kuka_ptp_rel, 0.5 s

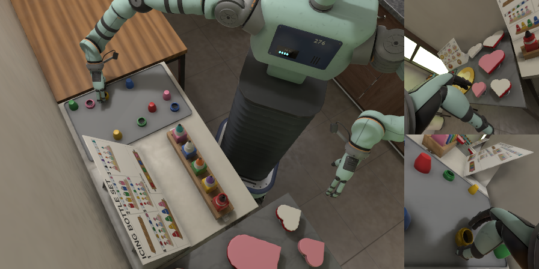R joints 1 84 -61 51 -5 55 48, 222 -673 28, 0 1 -100, 94 35 1, 49, tips 13 9 104, 18 70 105, 4 70 105. L joints 71 78 -80 143 68 -87 117, 374 208 245, 0 0 -100, -100 0 0, 81, tips 13 10 103, 18 -89 104, 3 -90 105. Torso joints 343. Base. Camera 800 -135 1137, -44 -8 -90, -31 95 7

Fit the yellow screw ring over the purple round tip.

R: PTP_REL {A1 0.89, A2 -2.03, A3 -0.43, A4 -2.68, A5 -0.99, A6 0.89, A7 -0.30}
R: GRIP(48.5)
